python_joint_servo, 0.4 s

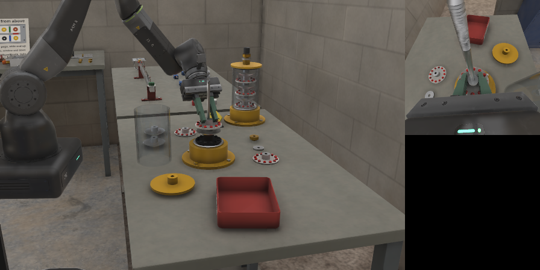R joints -23 43 98 -55 59 -47, 569 7 126, 22 -67 -70, -95 -31 0, 25. Torso joints 453. Base. Camera 527 -1110 475, 2 94 -34, 100 -2 0
arm.servo_j([-0.405, 0.745, 1.718, -0.963, 1.036, -0.813])
arm.gripper.move(0.025)
torso.move(0.453)
base.move(0.000, 0.000, 0.000)

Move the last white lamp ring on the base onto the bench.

arm.servo_j([-0.407, 0.724, 1.713, -0.951, 1.051, -0.837])
arm.gripper.move(0.012)
